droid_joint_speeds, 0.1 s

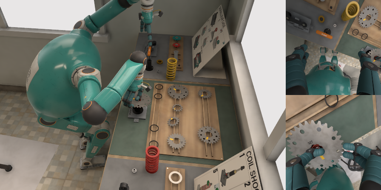R joints 122 120 -58 134 -57 113 3, 298 -378 93, -15 -15 -98, -68 -70 21, 41, tips 0 -29 130, 12 29 130, -12 29 131. L joints 157 33 -66 71 -62 115 -8, 438 -53 250, 0 0 -100, 0 -100 0, 126, tips 0 75 145, 12 -74 147, -12 -74 147. Torso joints 259. Base. Camera 162 -1197 958, 16 70 -70, 98 -22 0

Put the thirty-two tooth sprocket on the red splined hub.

[-0.01, 0.05, -0.02, -0.01, -0.02, -0.01, -0.06, 0.79, 0.000, 0.000, 0.000, 0.000, 0.000, 0.000, 0.000, 0.000, 0.000, 0.00, -0.01, 0.00, -0.01, 0.00, 0.00, 0.00, 0.00, 0.000, 0.000, 0.000, 0.000, 0.000, 0.000, 0.000, 0.000, 0.000, 0.000, 0.000, 0.000, 0.00]
